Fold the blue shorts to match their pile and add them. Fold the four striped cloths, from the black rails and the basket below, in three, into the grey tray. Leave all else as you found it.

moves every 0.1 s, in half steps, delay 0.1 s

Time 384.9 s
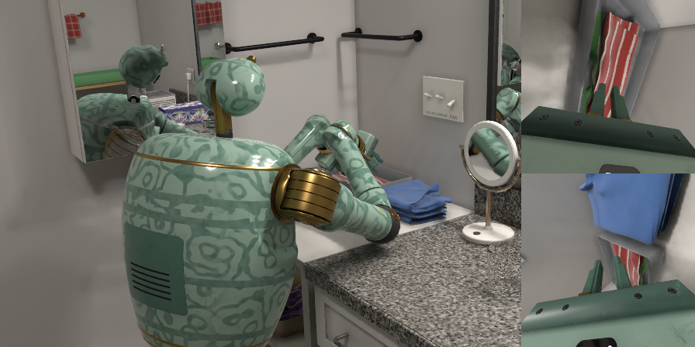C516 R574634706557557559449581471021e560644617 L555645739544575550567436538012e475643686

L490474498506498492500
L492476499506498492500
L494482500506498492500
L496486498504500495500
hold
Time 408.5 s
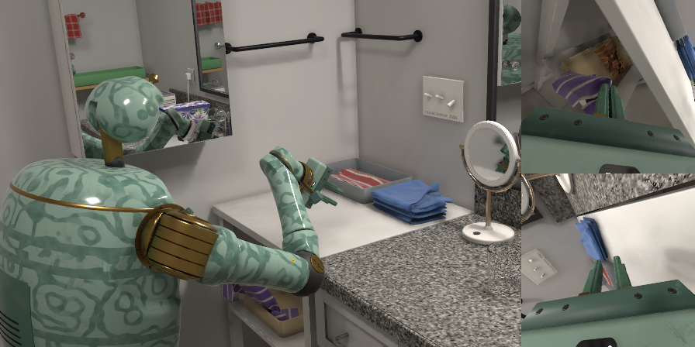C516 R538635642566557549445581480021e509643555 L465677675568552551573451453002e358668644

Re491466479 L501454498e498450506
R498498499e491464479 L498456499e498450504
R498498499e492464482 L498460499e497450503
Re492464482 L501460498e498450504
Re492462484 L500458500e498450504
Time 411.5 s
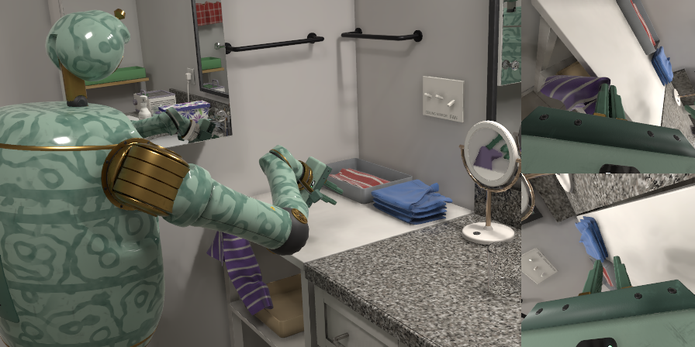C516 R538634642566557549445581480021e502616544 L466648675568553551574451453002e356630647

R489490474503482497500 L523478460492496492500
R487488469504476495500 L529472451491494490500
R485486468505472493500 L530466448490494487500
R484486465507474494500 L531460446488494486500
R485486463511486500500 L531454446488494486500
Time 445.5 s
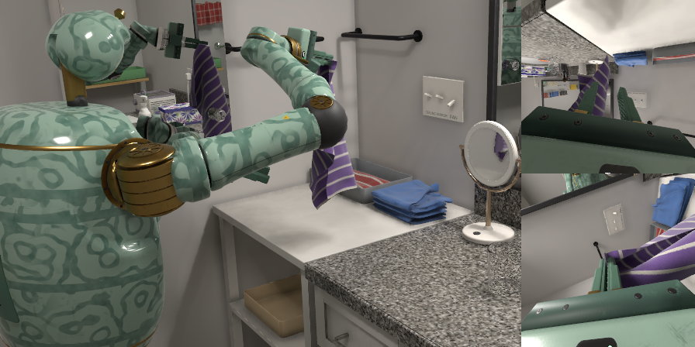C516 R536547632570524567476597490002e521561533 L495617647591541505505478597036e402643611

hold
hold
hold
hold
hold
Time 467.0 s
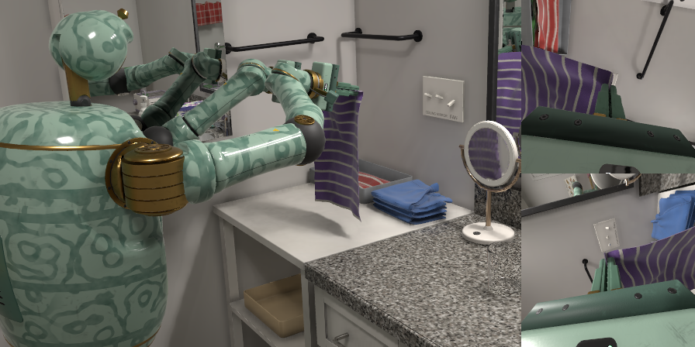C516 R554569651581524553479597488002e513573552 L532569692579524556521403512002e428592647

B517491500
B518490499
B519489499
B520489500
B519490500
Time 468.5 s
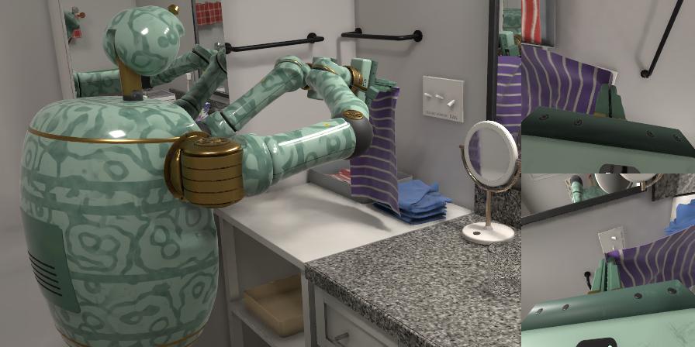C516 R577569656581524553479597488002e536573557 L555569697579524556521403512002e450592651

hold
hold
hold
hold
hold
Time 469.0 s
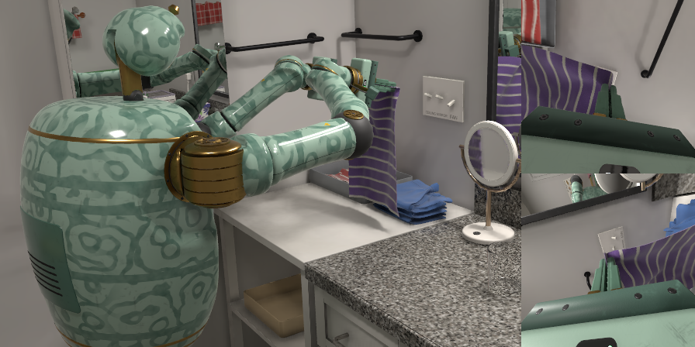C516 R577569656581524553479597488002e536573557 L555569697579524556521403512002e450592651

hold
hold
hold
R503506503 L501504507
R508516508 L503510514
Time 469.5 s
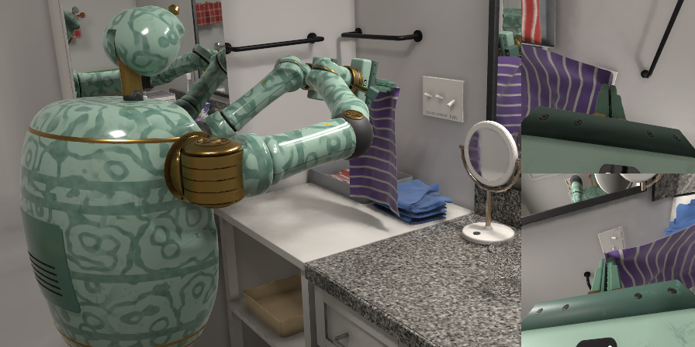C516 R577569656581524553479597488002e536573557 L555570697579524556521403512002e450592651

R511528511 L502518516500498500500
R511534511500502500500 L502526516
R504540506 L500536511502498501500
R496544500498500504500 L494538504501498503500
R482536490497500507500 L482532492498498506500
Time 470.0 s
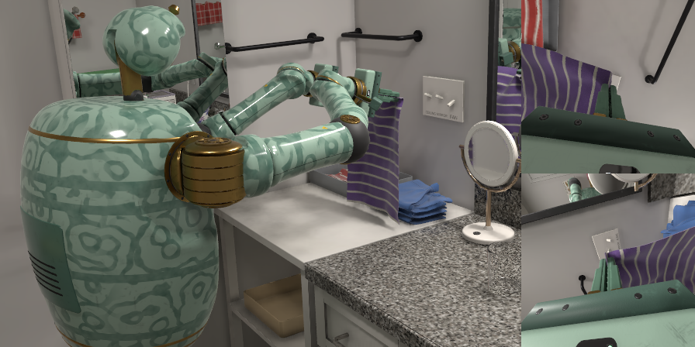C516 R580577659582524552479597488002e534577559 L556576701578524557522403512002e450594652

R471524481494500508500 L468524482494498508500
R464520478494500508500 L462522478494500508500
R462520478496502509500 L461522479496500509500
R464524478494502508500e505516489 L463528480496500509500
R467528480494500508500e506512490 L465532479494500508500
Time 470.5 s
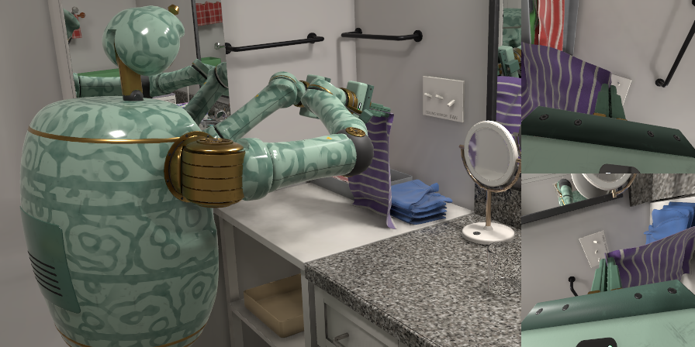C516 R572586655580532551472595484002e536582556 L548584697576532557528405516002e445602653

R467530480496500509500 L466534482494500508500
R467530480497500507500 L466534482496500509500
R466528482495500507500 L466534482497500507500
R468530482495502507500 L466532482495500507500
R468530482497502507500 L466532482495500507500
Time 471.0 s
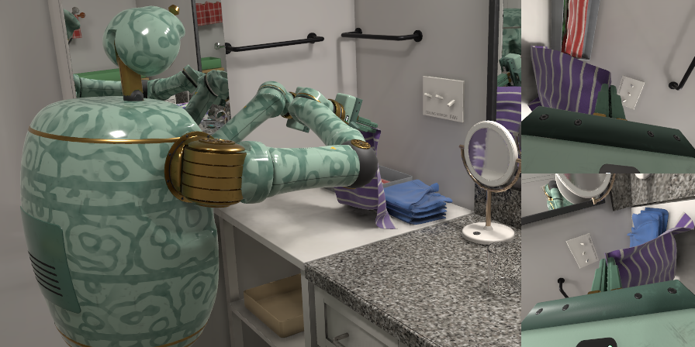C516 R563594649577540550465592480002e537588554 L539593692574539555535408519002e438612652

R466532482497500507500 L466534482497500507500
R467532480495500507500 L466534482497500507500
R469532481495500507500 L466534482497500507500
R468534482495500507500 L466534482495500507500
R468534482497500507500 L468534482495500507500
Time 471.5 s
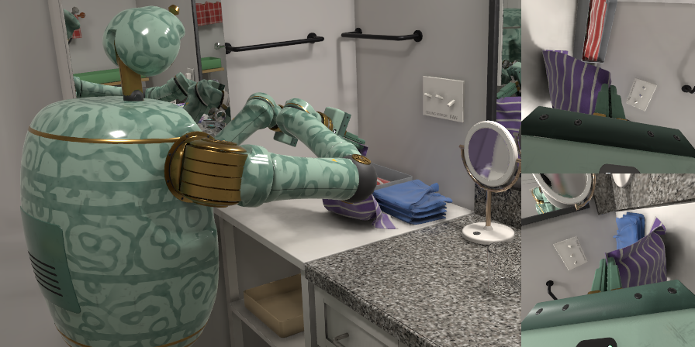C516 R554603644574546548460589477002e536595552 L530603687571545554540411522002e432620651

R469534481497500507500 L468536482497500507500
R469534481495502507500e495520496 L468536482497500507500
R468534482496502505500 L469534481495500507500
R468534482496500505500 L469534481495500507500
R469536481497500507500 L468536482497500507500
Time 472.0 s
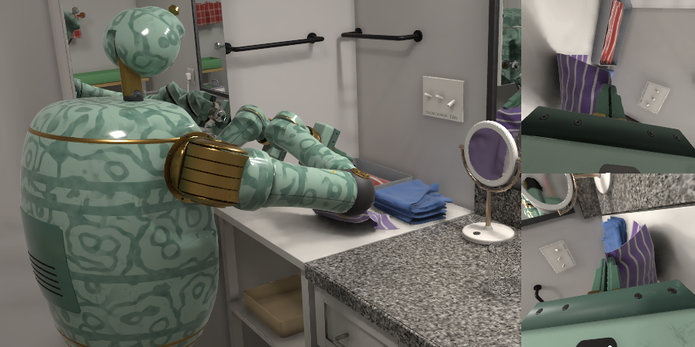C516 R545613640572552546454585474002e535601551 L521613682568551552545414525002e425627649

R469536481497500507500 L468534482497500507500
R470536483495500507500 L468536482496500509500
R470536483495500507500 L470536483494500508500
R470536483496500509500 L470538483495500507500
R470538483496500509500 L470540483497500507500
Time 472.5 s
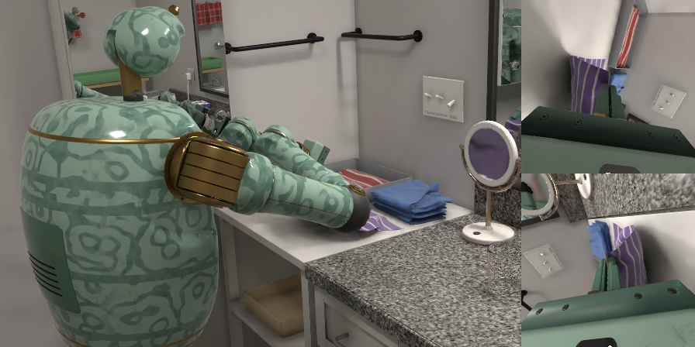C516 R537623635568558544449581471002e532609549 L513623678565558550551419528002e418632646

R470540483495500507500 L469540485496500509500
R472540484495500507500e490520494 L472538484494500508500
R472540484494502508500e490518494 L472540484494498508500
R472540484494502508500 L472540484497500507500
R470542483497500507500 L471540486497500507500
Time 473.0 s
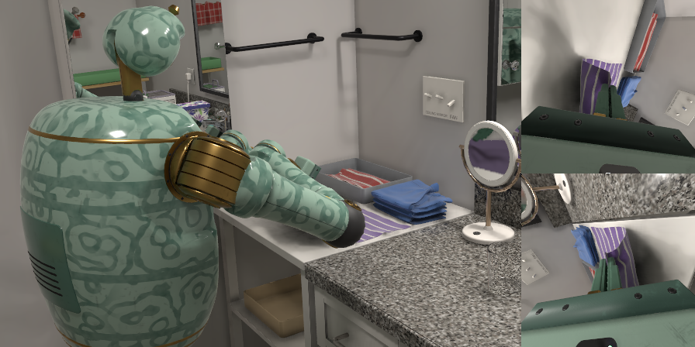C516 R529634630564565541443576468002e529615547 L505634673560564547556424532002e410637643

R470542483497500507500 L471542486496500509500
R473540482494500508500 L470540483494500508500
R472538484494500508500 L470538483495500507500
R470536483497500507500 L470536483497500507500
R471536481497500507500 L470536483496500509500
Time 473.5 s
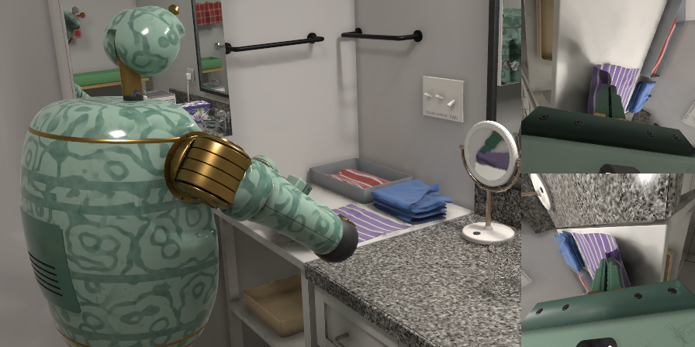C516 R521645626559571539438570465002e525622544 L497645669556570545561429535002e402640641

R471534481495500507500 L468534482494500508500
R468532482494500508500 L468532482495500507500
R465530481494500508500e488516493 L466530482497500507500
R465526479495500507500 L465528479496500509500
R465522479497500507500 L465522479496500509500
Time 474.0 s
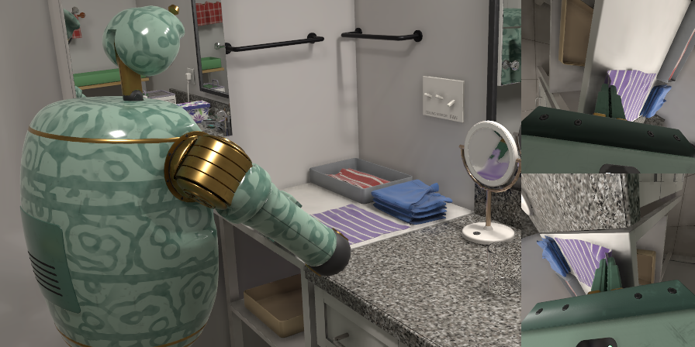C516 R512655621554577536433564463002e521627542 L488655664551575542566435537002e394642638

R465520481496500509500 L465518481494500508500
R472516484 L469516485
R480510490498500504500 L480510490498500506500
R488506493498500504500 L490504494
hold
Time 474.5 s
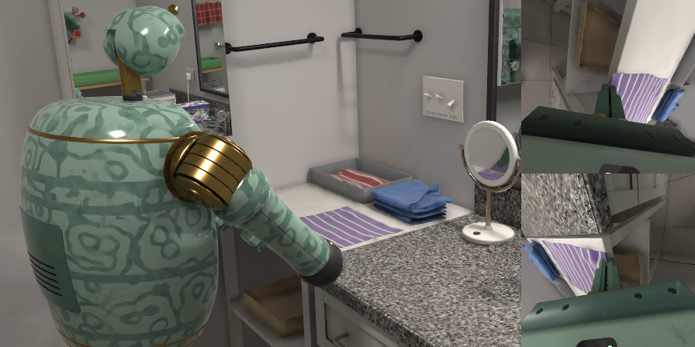C516 R505660616549580534430559461002e517632540 L480660660546580539570441539002e388643635

R500498500
L500500500
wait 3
R502500501
hold
hold
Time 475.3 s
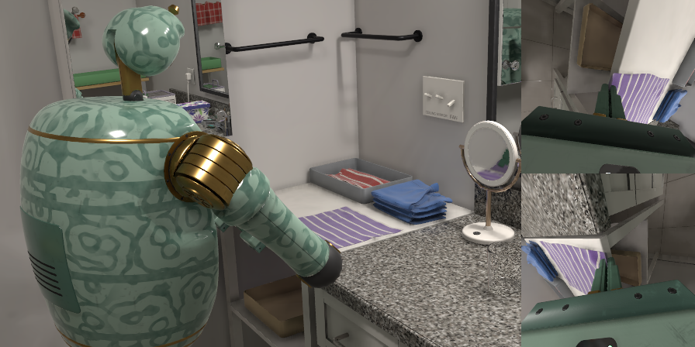C516 R504660616549581533429559461002e517632540 L480660659545580539571441539002e388643635

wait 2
R500500496 L498502499
R500502494500500500510 L498502499500500500510
R502500496500500500507 L499500502500500500507
R504498500500500500504 L501498503
R506496502 L504496502500500500506
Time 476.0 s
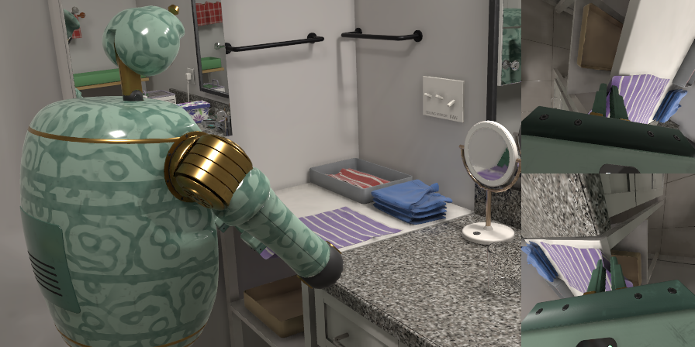C516 R505660616549581533429559461010e517632539 L480660660545580539571441539008e388643635

R504494502500500500509 L504494502500500500509
R494490498 L495490496
R484486491500500500505 L486486492500500500506
R477480488501498503500 L479478489499500502500
R477474488500498504505 L479472487498500504505
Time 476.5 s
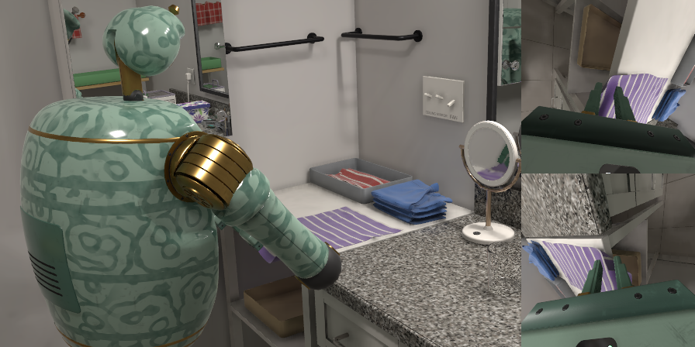C516 R503657615548581533429558460022e516632539 L478658659545580539571441539023e388643635

R487470495501498507500e494502504 L489470491498498506500
R495470502502496510505 L499468497497498507504
R504466510504494510500 L510468502496500509500e554506490
R511466515504494512500 L517468505498500510500
R513472516502494510500 L517474505499498508500
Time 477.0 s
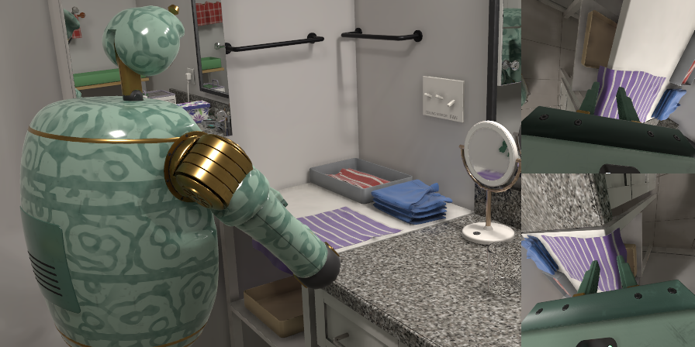C516 R501649616540584537426553459032e516632540 L478649658540584537574447541032e395645633

R512480514503496508500 L515482506498498506500
R508488508 L509490504
R502496501500500500503 L504496502500500500503
R498500499500500500500
R498500499
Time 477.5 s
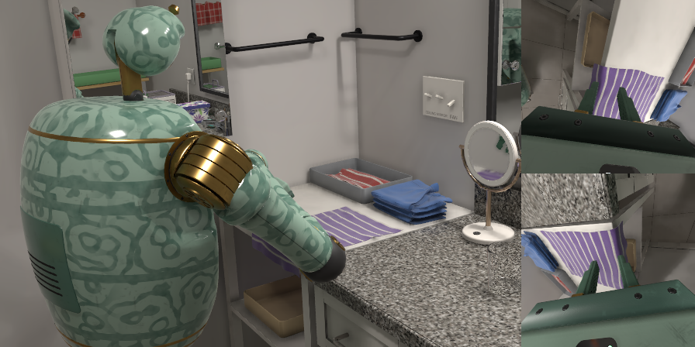C516 R503645618535585539425550458035e519630541 L480646659537586536575450542035e404644632

hold
hold
hold
hold
hold
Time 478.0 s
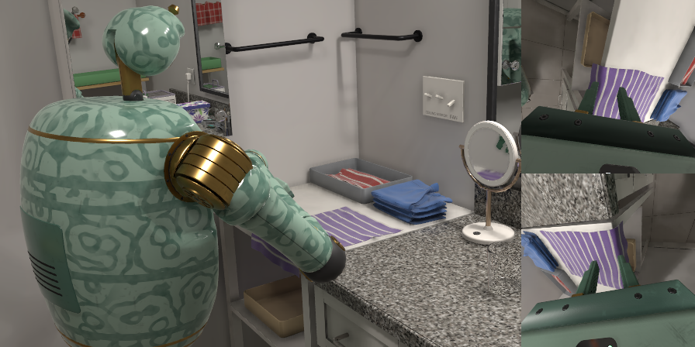C516 R503646618535585539425550458035e519630541 L480646659537586536575450542035e404644632

hold
hold
hold
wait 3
R506500507498500504500 L507500503498500504500
R515502515498498510504 L517500507496500509504
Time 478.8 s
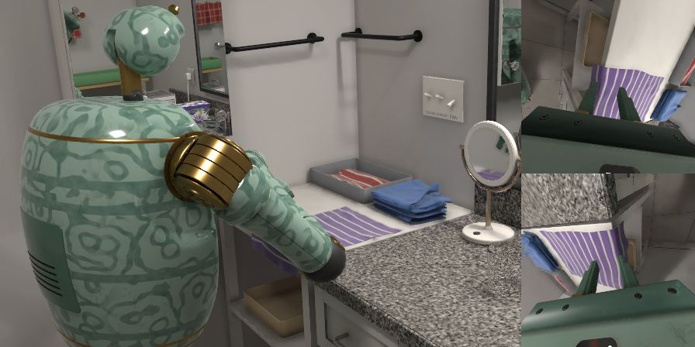C516 R503646618535585539425550458035e519630541 L480646659537586536575450542035e404644632

R524502521498498516500 L527502509493500512500
R529502525496498520503 L532504511491500516503
R528504527495496522500 L536506513490500520500
R528506527497496523503 L537508515490500520503
R530506528496498524500 L538508514490500520500
